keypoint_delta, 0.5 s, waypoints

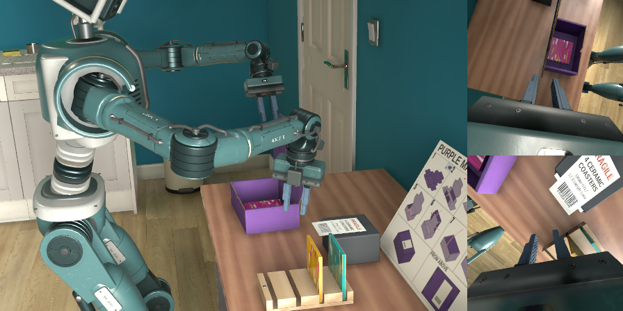R 114 609 1402, -10 99 11, 93 13 -34, 31. L 82 523 1879, 12 86 -49, -98 3 -20, 26. Base. Camera 1520, -2 32 95, 100 5 0

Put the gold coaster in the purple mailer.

R518507382519510449525497496 L500501500 B500500500
